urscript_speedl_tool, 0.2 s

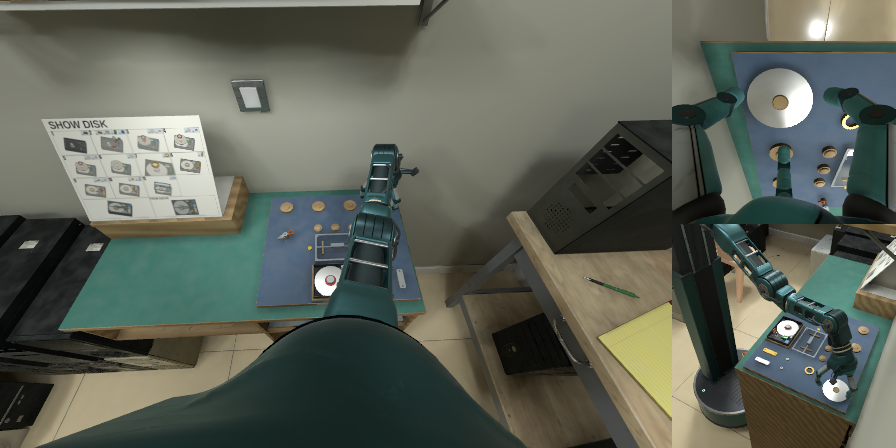R 164 650 588, 0 100 -1, -46 -1 -89, 102, tips 0 -60 152, 51 30 152, -51 30 152. Base. Head 7 54. Camera 1575, 0 81 59, 100 0 0

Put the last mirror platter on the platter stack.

speedl(in_tool([0.002, -0.020, 0.009, 0.00, 0.00, 0.00]), a=5)
rq_move(78)
set_thumb([0.000, 0.000, 0.000])
set_index([0.000, 0.000, 0.000])
set_middle([0.000, 0.000, 0.000])
set_base([0.000, 0.000, 0.00])
set_head([0.00, 0.00])
